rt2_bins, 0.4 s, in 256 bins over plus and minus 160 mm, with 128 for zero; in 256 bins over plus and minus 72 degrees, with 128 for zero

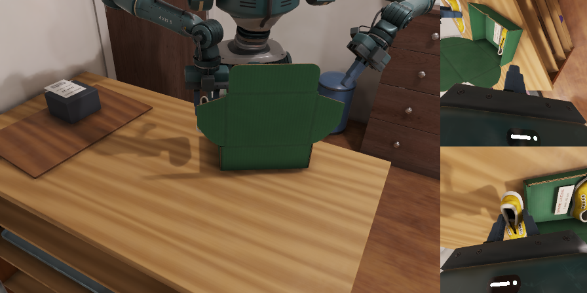R 477 -257 121, 4 -4 -100, 7 100 -3, 36. L 491 132 180, 22 -61 -76, 4 79 -62, 0. Base. Camera 1352 -383 653, -79 15 -59, 18 98 1

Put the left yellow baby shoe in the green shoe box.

0 143 189 126 130 128 122 177 128 128 128 128 128 128 255 128 128 128
